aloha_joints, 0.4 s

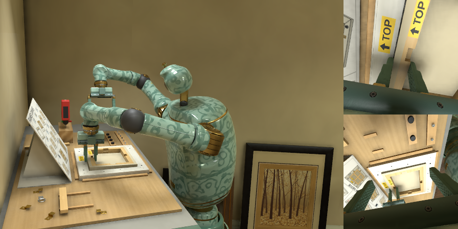R joints -6 116 39 101 -77 108 83, 451 -332 1082, 0 39 -92, -100 0 0, 110. L joints 122 -1 -103 72 -102 100 -51, 539 -50 929, 1 1 -100, -100 0 -1, 29. Torso joints 201. Base. Camera 678 1319 1450, -34 -91 -22, -94 34 5
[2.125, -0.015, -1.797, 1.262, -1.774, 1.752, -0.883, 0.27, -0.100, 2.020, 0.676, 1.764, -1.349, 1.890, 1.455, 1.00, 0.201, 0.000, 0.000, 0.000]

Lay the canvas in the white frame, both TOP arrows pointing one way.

[2.112, -0.011, -1.794, 1.250, -1.766, 1.749, -0.898, 0.00, -0.101, 2.021, 0.676, 1.763, -1.349, 1.890, 1.454, 1.00, 0.201, 0.000, 0.000, 0.000]
